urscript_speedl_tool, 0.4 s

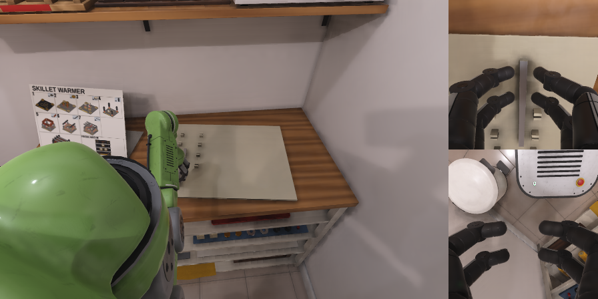R 238 832 -91, 1 100 0, -78 0 63, 34, tips 19 -25 130, 18 25 131, -18 25 131, -18 -25 130. L -185 650 493, 0 100 0, -100 0 3, 22, tips 18 19 147, 18 -18 146, -18 -19 146, -18 19 146. Base. Head 39 46. Camera 1599, 0 72 70, 100 0 0

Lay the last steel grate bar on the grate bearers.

speedl(in_tool([0.000, 0.000, 0.000, 0.00, 0.00, 0.00]), a=5) # right
rq_move(187) # right
set_thumb([0.000, 0.000, 0.000]) # right
set_index([0.000, 0.000, 0.000]) # right
set_middle([0.000, 0.000, 0.000]) # right
set_ring([0.000, 0.000, 0.000]) # right
speedl(in_tool([-0.104, 0.001, 0.076, 0.00, 0.00, 0.00]), a=5) # left
rq_move(211) # left
set_thumb([0.000, 0.000, 0.000]) # left
set_index([0.000, 0.000, 0.000]) # left
set_middle([0.000, 0.000, 0.000]) # left
set_ring([0.000, 0.000, 0.000]) # left
set_base([0.000, 0.000, 0.000])
set_head([0.00, 0.00])
